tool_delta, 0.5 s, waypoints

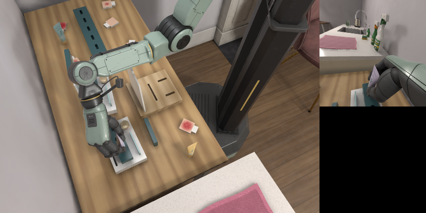R -129 792 296, 41 91 -9, -13 -4 -99, 18, tips 19 35 148, 31 72 150, 8 73 150, -13 51 67. Base. Camera 934, 0 88 48, 100 0 0

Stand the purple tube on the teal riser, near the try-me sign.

R498500503500499500485t501510497i499495498m500493497r500499500 B500500500
